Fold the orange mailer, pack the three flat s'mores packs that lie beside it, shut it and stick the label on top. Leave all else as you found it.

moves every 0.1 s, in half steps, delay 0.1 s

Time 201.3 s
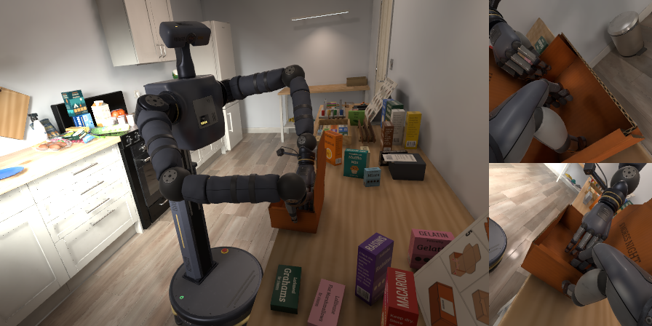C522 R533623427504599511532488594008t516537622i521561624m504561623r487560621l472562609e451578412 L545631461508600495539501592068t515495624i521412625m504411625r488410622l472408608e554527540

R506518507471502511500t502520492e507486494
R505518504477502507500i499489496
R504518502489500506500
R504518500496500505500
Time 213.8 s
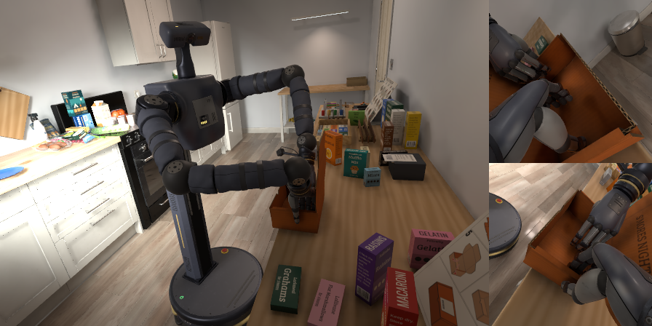C522 R534623427497600491532509594004t516537623i521556624m505556622r488555620l472557609e455573411 L545631461509599495539501592069t515495624i520412625m504411625r488410622l472408608e554527540

R506514496512502497500
R504512495521500492500
R504510495527500490500
R504510495527500490500
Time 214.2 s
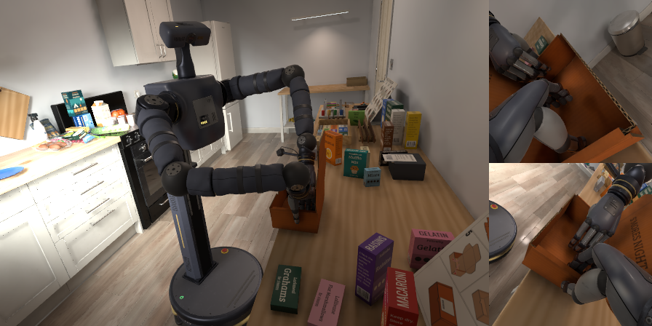C522 R534623427501600501532499595004t516537623i521556624m505556622r488556620l472557609e454574411 L545631461509600495539501592069t515495624i520412625m504411625r488410622l472408608e554527540

R506510496527500490500
R506508496528502491500
R506508496528502491500
R507506499527502490500
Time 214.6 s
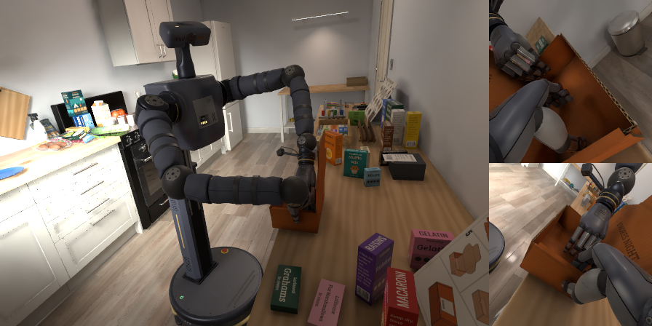C522 R534623426507598520531479593004t516538623i522557625m505557623r488557621l472558610e453577413 L545631461509600495539501592069t515495624i520412625m504411625r488410622l472408608e554527540

R507506499521502492500
R508506502516502494500
R508506502505502498500t498520492i499491496m499493497l501496499
R509506504495502502500
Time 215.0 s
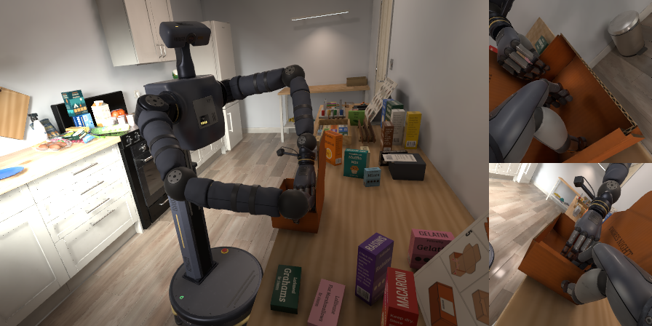C522 R534623426510594531530467589005t516538623i522557625m505557623r487557621l472560610e454579414 L545631461509600495539501592069t515496624i520413625m504411625r488410622l472408608e554527540

R508506506482502505500
R510508507475502506500
R510510507474502508500e498484490
R508510506472502509500
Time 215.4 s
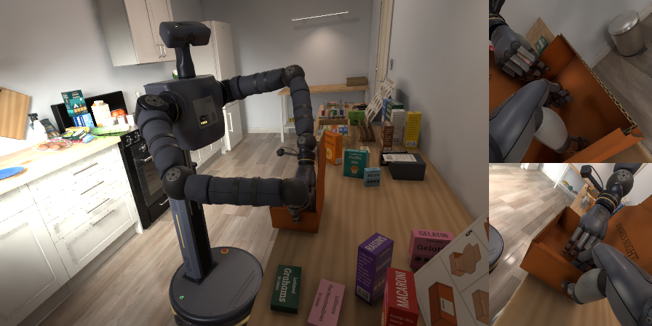C522 R534623426506598517531482593004t516538623i521557624m504557623r488557621l472558609e453577413 L545631461509600495539501592069t515496624i520412625m504411625r488410622l472408608e554527540

R509512504471502511500
R509514504473502510500
R509514504480502506500
R508514502487502505500t499522491m501494497l500501500
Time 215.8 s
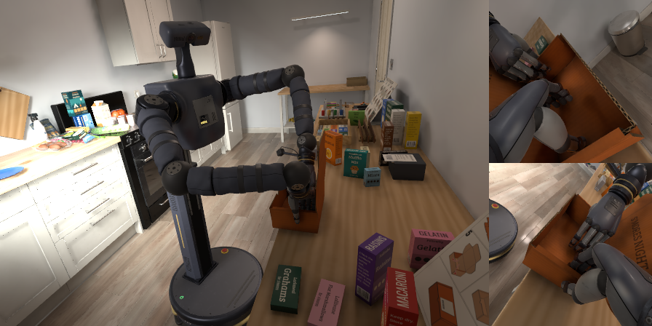C522 R535623427499600498532502595004t516537623i521556624m504556622r488556620l473556609e454573411 L546631461509600495539501592069t515495624i520412625m504411625r488410622l472408608e554527540

R507514499
hold
hold
L501502503t500501500i501498500m500499500
L501482503t500502500i501497500m500497500r500498500l500498499
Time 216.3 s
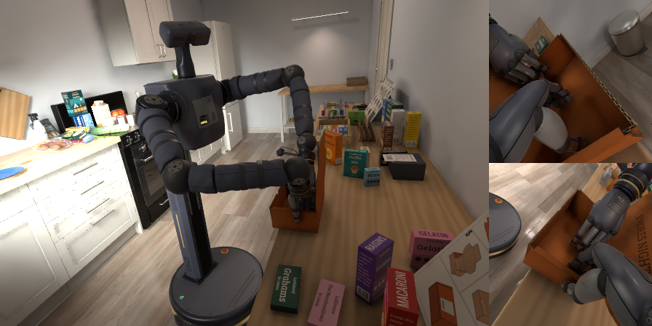C522 R535623427497600491532509594004t516537624i521556624m504556622r488555620l473557609e455572411 L546631461509599495539501592069t515495624i520412625m504411625r488410622l472408608e554527540

L503450499t500505500i500496500m500496500r500496500l500497499
R504514500 L501422498i500496500m500496500r500496500l500497499
R516514499 L501412498
R534514498 L503416499l500498499
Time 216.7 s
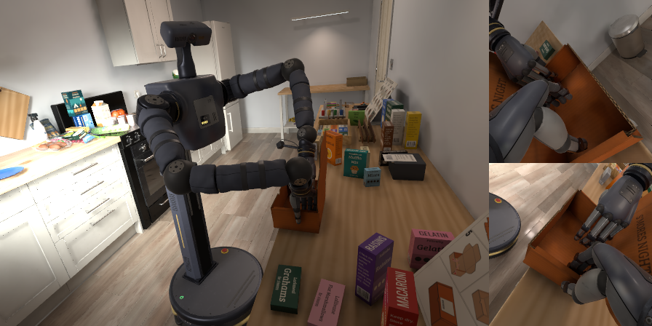C522 R536623427497600491532509594004t516537624i521556624m504556622r488555620l473557609e455572411 L545621462508600495539501592076t515499624i521407625m504407625r488407622l473406608e553519542

R544514496 L504450500
R543514498 L504484500
R543514498t500523490r500499500
R539514496
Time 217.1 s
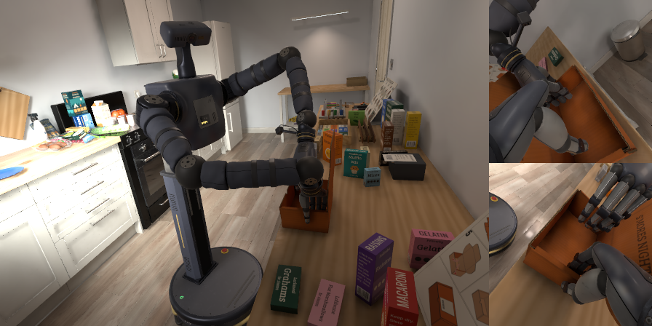C522 R544623426497600492532509594004t515537624i521556624m504556622r488555620l473557609e463571416 L545609462508600495540501592079t515500624i521406625m504406625r488406622l473407608e551509544

R530514496
R523514497
hold
hold
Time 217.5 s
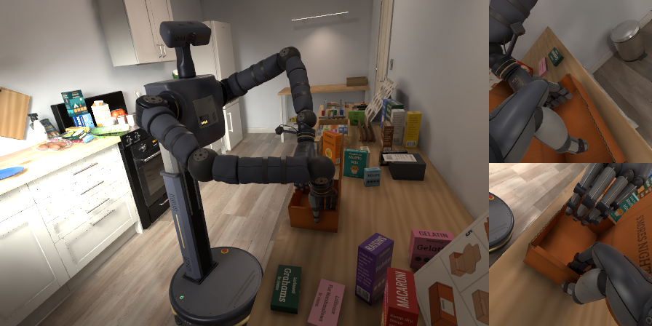C522 R550623425497600492532509594004t516537623i521556624m504556622r488556620l473557609e471568420 L545609462508600495540501592079t515500624i521406625m504406625r488406622l473407608e551509544

R503514499
hold
hold
hold
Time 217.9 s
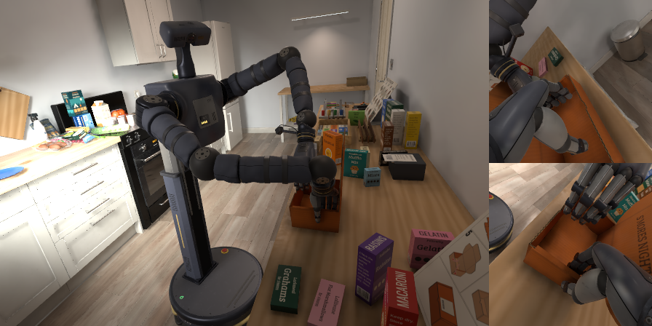C522 R550623425497600492532509594004t516537623i521556624m504556622r488556620l473557609e472568421 L545609462508600495540501592079t515500624i521406625m504406625r488406622l473407608e551509544

hold
L503504497
L506504496
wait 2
Rt500523490m500495498r501498499
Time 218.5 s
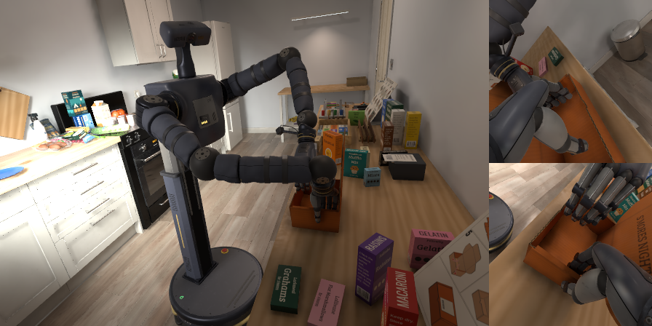C522 R550623425497600491532509594004t516537623i521556624m504556622r488556620l473557609e472568421 L546609462508600495540501592079t515500624i521406625m504406625r488406622l473407608e551510544

hold
Rt500513495i499495498m500497499r500499500 L507502503501500503500t500498500i500502500m500501500r500504500l499501501
Rt500501500i500499500m500499500r499500500 L520502514t501489501i500507501m500503500e512510521
R503510499503500499500t500499500i500501500m500501500r499502500l500502500 L532502521501498503500t500495500i500506500m500505500r500505500l499505501e516512532
R503498497505500498500t500498500i500503500m500503500r500503500l500503500 L537502526503498503500t500496500i500505500m500505500r500505500
R503478495510500498500t500497500i500504500m500504500r500504500l500504500 L535502525503498503500t500499500i500503500m500510500r500505500l500507501
